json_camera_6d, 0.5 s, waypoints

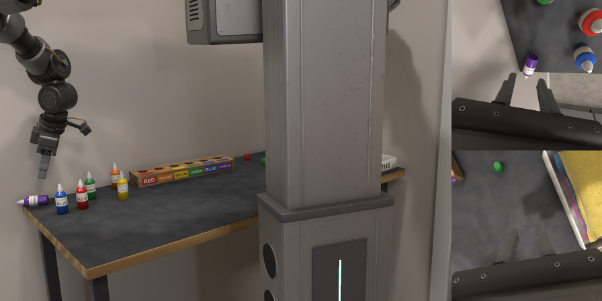R 219 -47 1450, -3 91 41, 93 -12 34, 30. L -485 52 1277, -31 89 34, 22 42 -88, 38. Base. Camera 425, -4 -97 -23
{"right": {"position": [0.219, -0.047, 1.450], "rotation": [-0.359, -0.398, 0.844, 0.933, -0.122, 0.340], "gripper": 0.030}, "left": {"position": [-0.485, 0.052, 1.277], "rotation": [0.925, 0.200, 0.323, 0.217, 0.419, -0.881], "gripper": 0.038}, "base": [0.000, 0.000, 0.000]}

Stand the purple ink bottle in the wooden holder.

{"right": {"position": [0.219, -0.048, 1.450], "rotation": [-0.359, -0.398, 0.844, 0.933, -0.122, 0.340], "gripper": 0.030}, "left": {"position": [-0.497, 0.127, 1.300], "rotation": [0.927, 0.233, 0.294, 0.178, 0.417, -0.891], "gripper": 0.038}, "base": [0.000, 0.000, 0.000]}
